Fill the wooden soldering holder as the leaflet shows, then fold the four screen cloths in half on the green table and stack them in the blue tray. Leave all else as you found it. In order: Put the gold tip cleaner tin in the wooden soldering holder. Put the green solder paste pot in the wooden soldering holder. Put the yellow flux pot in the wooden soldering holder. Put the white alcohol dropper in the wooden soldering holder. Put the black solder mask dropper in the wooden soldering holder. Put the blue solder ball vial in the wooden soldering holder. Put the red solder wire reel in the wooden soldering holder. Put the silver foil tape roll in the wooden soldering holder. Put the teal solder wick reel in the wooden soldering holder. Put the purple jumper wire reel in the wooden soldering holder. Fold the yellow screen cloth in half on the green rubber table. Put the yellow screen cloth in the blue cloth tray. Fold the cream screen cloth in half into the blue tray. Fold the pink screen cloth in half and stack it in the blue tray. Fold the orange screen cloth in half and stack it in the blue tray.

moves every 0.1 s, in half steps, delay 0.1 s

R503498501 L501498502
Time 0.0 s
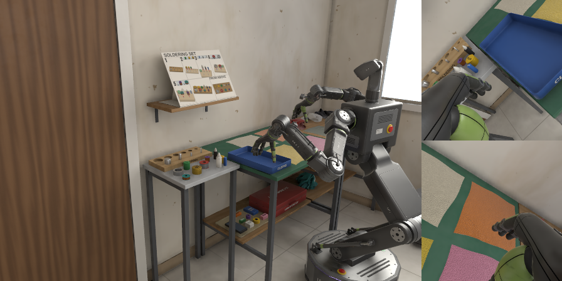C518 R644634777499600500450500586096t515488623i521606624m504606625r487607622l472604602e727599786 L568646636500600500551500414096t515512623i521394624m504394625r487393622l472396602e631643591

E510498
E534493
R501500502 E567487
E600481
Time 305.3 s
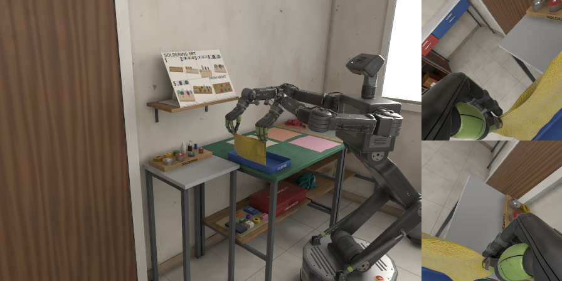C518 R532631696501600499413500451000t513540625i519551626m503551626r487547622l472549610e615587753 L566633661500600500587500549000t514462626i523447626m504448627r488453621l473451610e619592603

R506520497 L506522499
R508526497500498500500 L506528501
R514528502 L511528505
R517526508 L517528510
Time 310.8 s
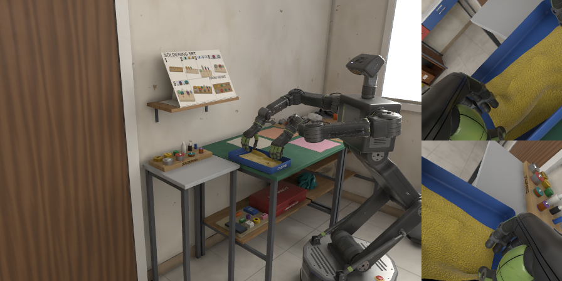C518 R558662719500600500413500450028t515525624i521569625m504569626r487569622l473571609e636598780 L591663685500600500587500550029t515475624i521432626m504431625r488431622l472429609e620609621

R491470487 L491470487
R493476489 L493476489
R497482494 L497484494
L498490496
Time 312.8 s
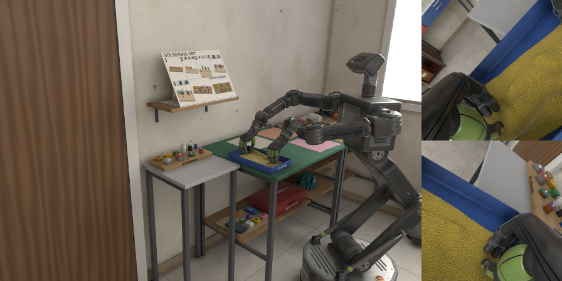C518 R555668717501600500414501449012t515534625i521561625m504560625r487562622l472564609e632600777 L588670683503600500586497551014t515468625i521439625m504439625r488438622l473436609e621612620

Rt500498500m500501500
R502498498 L502500498
R502504498 L502504498
R502506498 L502506498
L502504498
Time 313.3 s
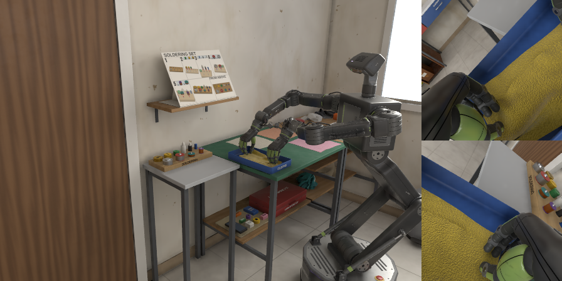C518 R555669717501600500414501449014t515532624i521561625m504561625r487562622l472564609e632600777 L588671683503600500586497551014t515468625i521439625m504439625r488438622l473436609e621613620

R502500498 L502502498
R502500498
R502500498 L502500498
R502500498 L502500498
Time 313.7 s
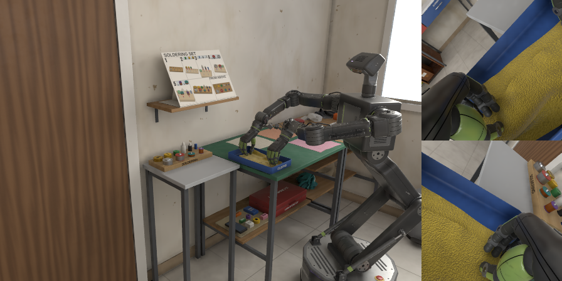C518 R555670717501600500414501449014t515532624i521561625m504561625r487562622l472564609e632600777 L588672683503600500586497551014t515468625i521439625m504439625r488438622l473436609e621613620

R502500498 L502502498
R502500498
hold
hold
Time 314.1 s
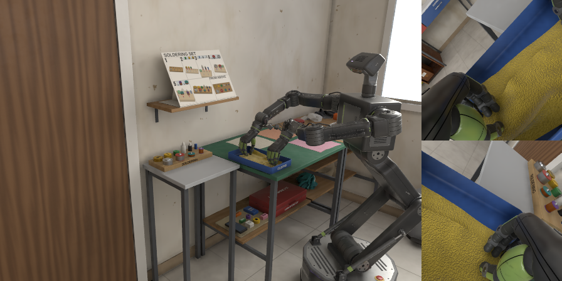C518 R555670717501600500414501449014t515532624i521561625m504561625r487562622l472564609e632601776 L588672683503600500586497551014t515468625i521439625m504439625r488438622l473436609e621613620

hold
R502500498 L502500498
R502502498 L502504498
R502502498 L502504498
L502502498
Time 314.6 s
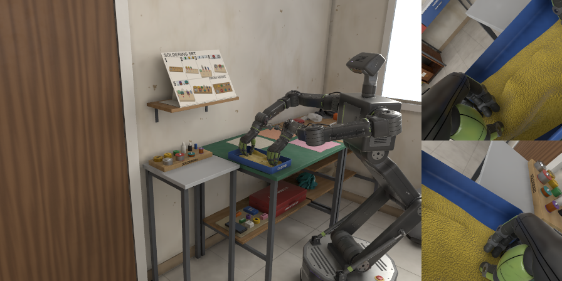C518 R555671717501600500414501449014t515532624i521561625m504561625r487562622l472564609e632601776 L588673683503600500586497551014t515468625i521439625m504439625r488438622l473436609e621614620

Li500499500
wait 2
L502500498
Li500499501
Lm500499501
hold
Rm500501501
hold
Lm499500500
Ri500501501
Rm499502501 L502500498
L502496498i500498500
hold
R502500500i500502500 Lm501499500
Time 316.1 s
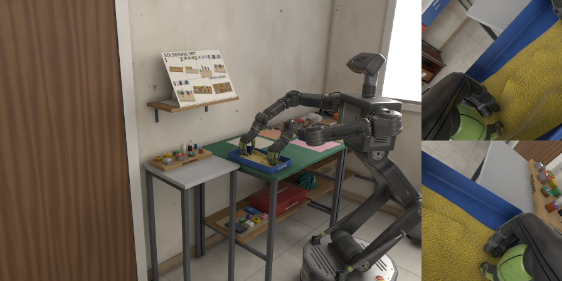C518 R555671717501600500414500449014t515532625i521560626m503561625r487562622l472564609e632601776 L588673683503600500586497551014t515468625i521438626m503439625r488438622l473436609e621614620

R500500498 L498496496i500501500m501500500
R495500491m500502501 L493496491
R491500487 L489498489
R490500485m501502500 L489498487
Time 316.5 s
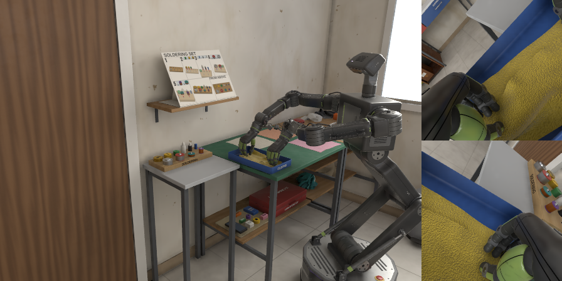C518 R553671716501600500414501449014t515532625i521561625m503561625r487562622l472564609e630601775 L586673682503600500586497551014t515468625i521439626m504439625r488438622l473436609e621614619

R489500487 L489496487
R491500487 L489496487
R493500489m500501501 L493498489
Ri500502500
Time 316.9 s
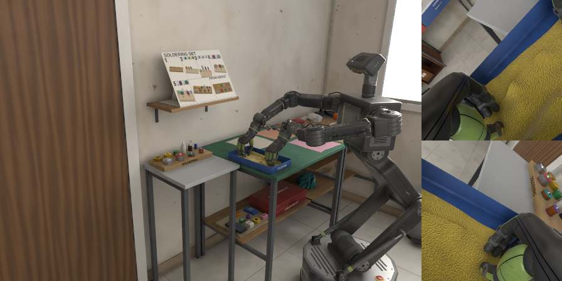C518 R551671714501600500414501449015t515532625i521561625m504562625r487562622l472564609e628601773 L584673680503600500586497551014t515468625i521439625m504439625r488438622l473436609e621613617

L500498498
hold
hold
R502494498 L502494498t500510500i500489500m500489500r500490500l500490500
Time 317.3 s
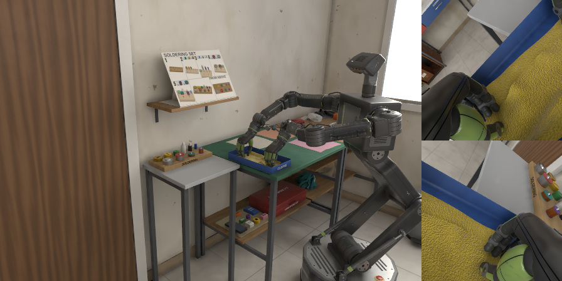C518 R551671714501600500414501449015t515532624i521562625m504562625r487562622l472564609e628601773 L584673679503600500586497551014t515468625i521439625m504439625r488438622l473436609e621613617

R502486498 L502488498
R502478496i500500501 L502482498i500492500m500492500l500492500
R504472496i500499500m500499500 L504480500
R504470498i500498500 L507484505500492500500
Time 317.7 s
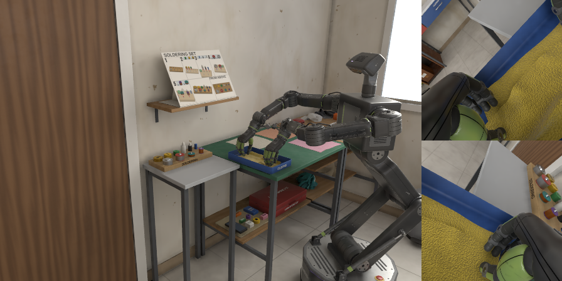C518 R551667713501600500414501449015t515532625i521563626m504562626r487562622l472564609e628600773 L584670679503600500586497551034t515478625i521428626m504428625r488428622l472426609e620612617

R502470500 L511488511500482500500
R502468502500504500500 L510494517498476502500
R502466502500506500500 L510496519498474502500
R502464504500506500500 L512498520500474502500
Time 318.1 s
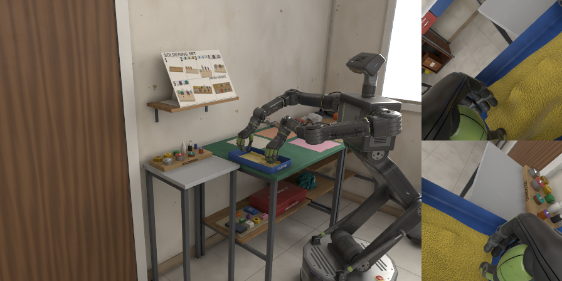C518 R551661714501600500413501452014t515532625i521561626m504562626r487562622l472564609e629598774 L586668683503600499577498564035t515478625i521428626m504428625r488428622l472426609e622613625

R504466504502506500500 L512498518500474502500
R504466504502508500500 L512500516500474502500e513502544
R504464504500506500500 L511500513500476502500e511496540
R504464504500506500500 L507506509e509502527
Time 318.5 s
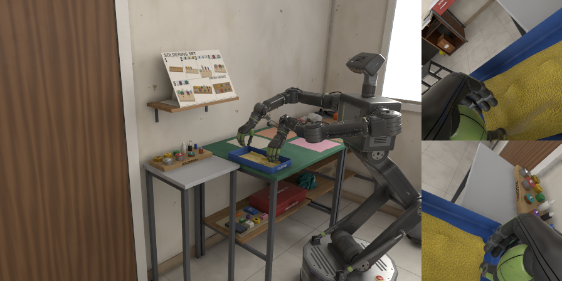C518 R551654716501600500410501456014t515532625i521561626m504562626r487562622l472564609e631595775 L588669687502600499563499577035t515478625i521428626m504428625r488428622l472426609e624613633

R502466504500506500500 L504510502500496500500
R502472502500506500500 L502510498
R502482500 L502508498
R502488500
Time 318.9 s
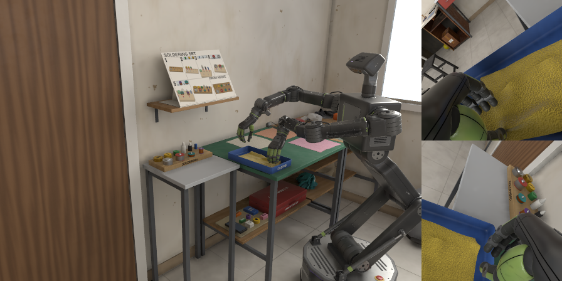C518 R551648716501600500409501459014t515532625i521561626m504562626r487562622l472564609e631593776 L588671688502600499562499578035t515478624i521428626m504428625r488428622l472426609e625614635

hold
R502498498 Lt500501500
hold
hold
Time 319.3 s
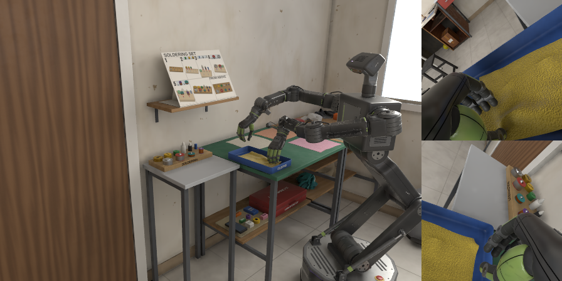C518 R551648717501600500409501459014t515532625i521561626m504562626r487562622l472564609e631593776 L588671688502600500562499578035t515478624i521428626m504428625r488428622l472426609e625615635

hold
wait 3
L502500498
L502506498
L502510498
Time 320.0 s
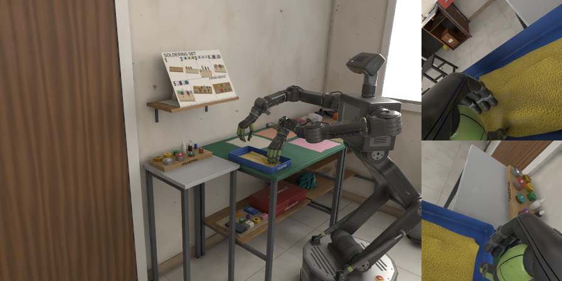C518 R551648717501600500409501459014t515532625i521561626m504562626r487562622l472564609e631593776 L588672688502600499562499578035t515479624i521428626m504428625r488428622l472426609e625615635

L502508498
L502504498
L502504498
hold
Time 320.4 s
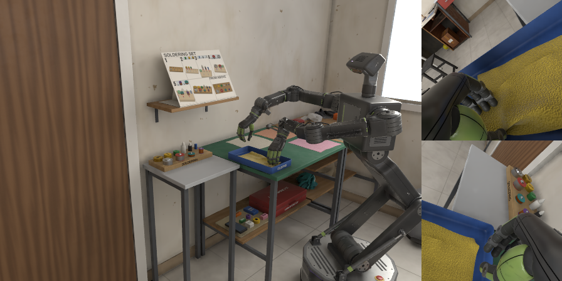C518 R551648717501600500409501459014t515532625i521561626m504562626r487562622l472564609e631593776 L588673688502600499562500578035t515479624i521429625m504428625r488428622l472426609e625616635

Lt500499500
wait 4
L502496498i501499500
L502492498
L502486498
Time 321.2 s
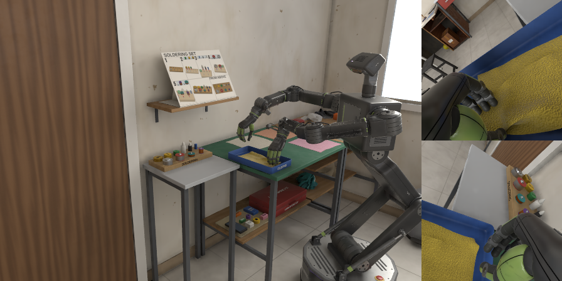C518 R551648717501600500409501459014t515532625i521561626m504562626r487562622l472564609e631593776 L588673688502600499562499578035t515478624i522428625m504428625r488428622l472426609e625615635

L500482500
L498484502i499500500
L498492504
hold
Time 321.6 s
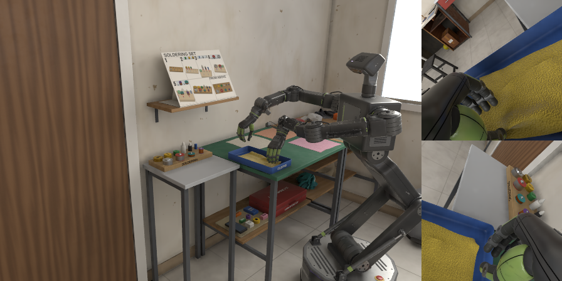C518 R551648717501600500409501459014t515532625i521561626m504562626r487562622l472564609e631593776 L587670688502600499562499578035t515478624i521428625m504428625r488428622l472426609e625614636

L502498500
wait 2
L502500498
L502506498
L502508498
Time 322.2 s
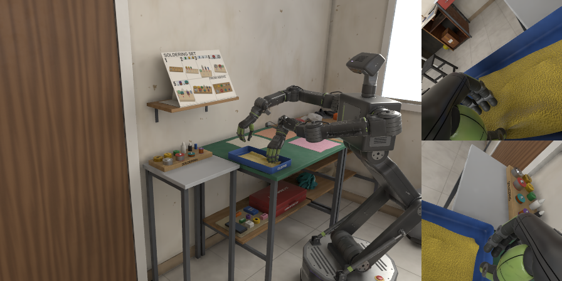C518 R551648717501600500409501459014t515532625i521561626m504562626r487562622l472564609e631593776 L587671688502600499562499578035t515478624i521428625m504428625r488428622l472426609e625615636

L502508498
L502506498
L502504498
L502504496
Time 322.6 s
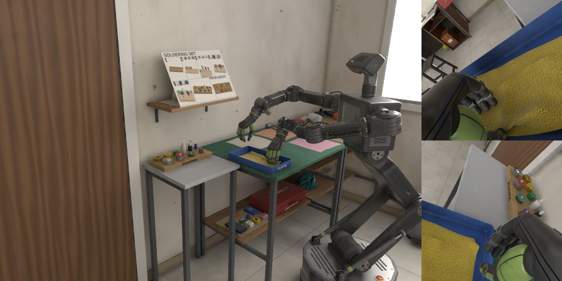C518 R551648717501600500409501459014t515532625i521561626m504562626r487562622l472564609e631593776 L587673689502600499562499578035t515478624i521428625m504428625r488428622l472426609e626616636

L502504496
L502506498
hold
hold
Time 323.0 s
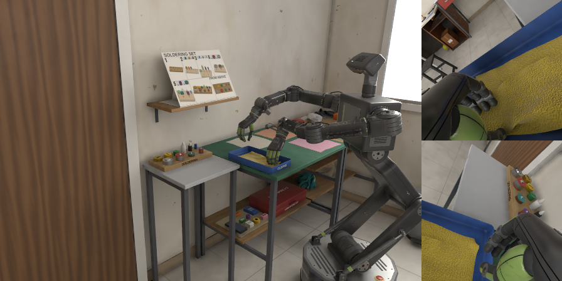C518 R552648717501600500409501459014t515532625i521561626m504562626r487562622l472564609e631593776 L587673689502600499562499578035t515478624i521428625m504428625r488428622l472426609e626616636

Lt501501500i501500500
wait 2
Le512534501
Lt501512500i500488500m499487500r500489500l500490500
L502504496t501514500i500485500m499485500
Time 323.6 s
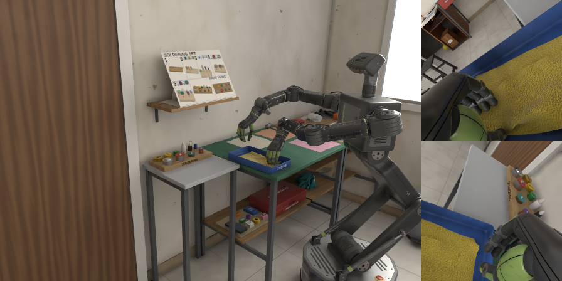C518 R551648717501600500409501459014t515532625i521561626m504562626r487562622l472564609e631593776 L587673689502600499562499578038t515480624i521427625m504426625r488425622l472423609e627620636

L501504494t500514500i500485500m499486500l500492500
Lt500504500i500490500m500491500
L499504494t499498500
L499504494i500498500m500498500
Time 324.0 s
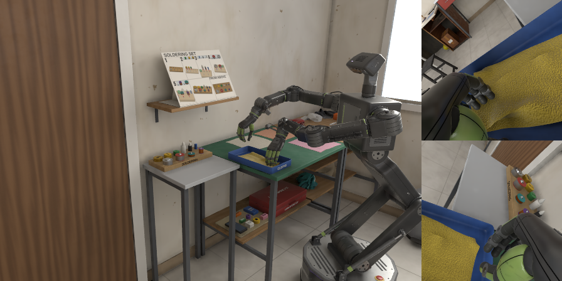C518 R551648717501600500409501459014t515532625i521561626m504562626r487562622l472564609e631593776 L586674688502600499562500578065t515492624i521412625m504412625r488417622l472415609e627620636

Lt500496500m500501501
L499504494t500496500i500501500m500502501
Lt500496500i500502501m501503501
L501504494t500496500i500502501m501503501
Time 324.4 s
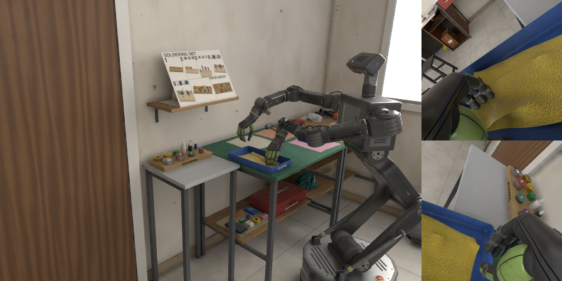C518 R551648717501600500409501459014t515532625i521561626m504562626r487562622l472564609e631593776 L586674688502600499562500578059t515489624i521415626m504414625r488417622l472415609e627620636

Li500502500m501503501
L502504496t500499500i500502500m500503501
Lt500501500i500502500
Lm500503500
Lt500501500
Lt500501500i500502500m500503500
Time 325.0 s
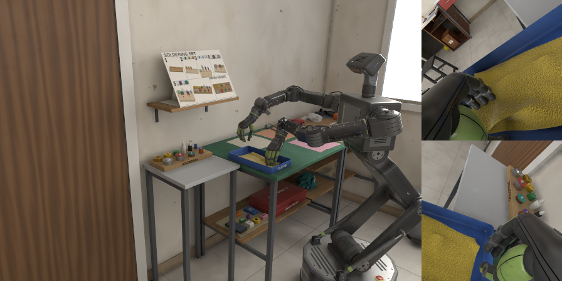C518 R551648717501600500409501459014t515532625i521561626m504562626r487562622l472564609e631593776 L586673687501600499562500578056t515488624i521418626m504418625r488417622l472415609e627620635

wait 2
Lt500502500
L502496498500500500500t500496500i500505500m500506500r500505500l500504500
L502492498m500505500
L500488498502502498500t500498500i500501500m500500499r500506500l500506500e494486497
L494482497502506498500t500492500i500503500m500501500r500506500l500506500
L486482500500512500500t500497500r500506500l500506500
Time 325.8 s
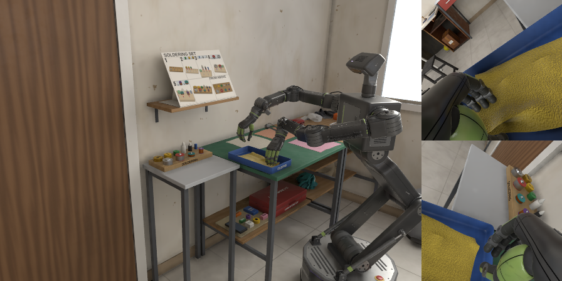C518 R551648717501600500409501459014t515532625i521561626m504562626r487562622l472564609e631593776 L585671687502600499564499577047t515484624i521422626m504421625r488424622l472422610e626617635

L477488505500520500500t501492499i500506499m500504500
L475494507500524500500t500503500i500499500m500501500r500496500l500496500
L479500506500522502500m500499500
L487504505500514502500
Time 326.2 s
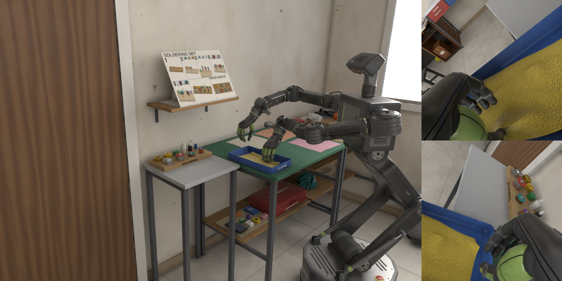C518 R551648717501600500409501459014t515532625i521561626m504562626r487562622l472564609e631593776 L580670689502600499574500568041t515481624i521424625m504424625r488425622l472422610e625615634

L496506502502506500500
L502504500
hold
hold
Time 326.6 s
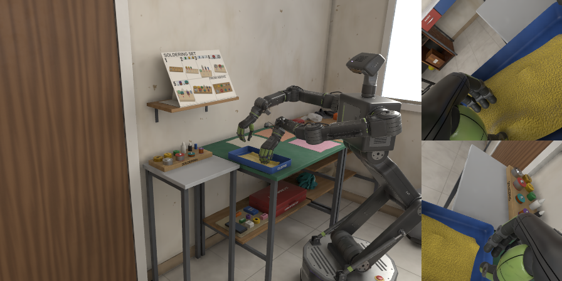C518 R551648717501600500409501459014t515532625i521561626m504562626r487562622l472564609e631593776 L579672689502600499577499564046t515484624i521423626m504423625r488422622l472420610e625616634

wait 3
L502502498
L500508498
L500510496
L502508496
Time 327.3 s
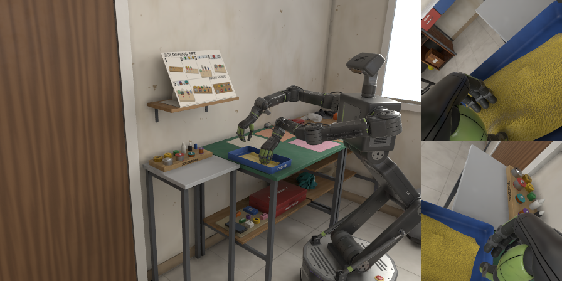C518 R551648717501600500409501459014t515532625i521561626m504562626r487562622l472564609e631593776 L579673689502600499577499564046t515484624i521423626m504423625r488422622l472420610e625617634

L502506496
hold
hold
hold
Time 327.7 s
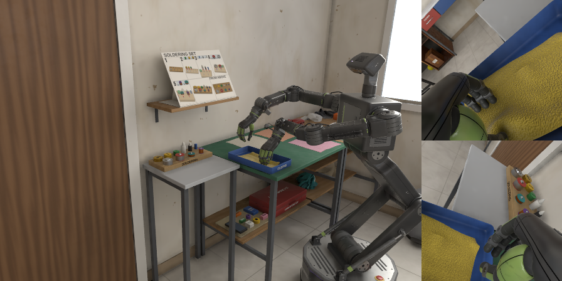C518 R551648717501600500409501459014t515532625i521561626m504562626r487562622l472564609e631593776 L579673689501600499577499564046t515484624i521423625m504423625r488422622l472420610e625617634

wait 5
Li500499500
hold
Lm500500501
hold
L502504496498498500500t500509501i500490500m500491501r500492500l501494500
L500504496498496502500t500510500i500488499m500489500
L501504494498496502500t501511500i500489500m500489500
Lt501509499i500498500m500493499l500497500
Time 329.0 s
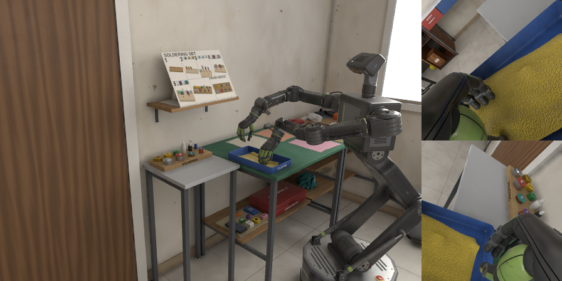C518 R551648717501600500409501459014t515532625i521561626m504562626r487562622l472564609e631593776 L578673689501600498575501566063t514490624i521412625m504413626r488415622l473414610e625617635

L503504494500498500500t501507500i500503501m500499500
L501504494i500504500m500503500
L501504494t501495500i500502500m500501500r500502500l500503500
L500504496t501486500i500504500m500501500
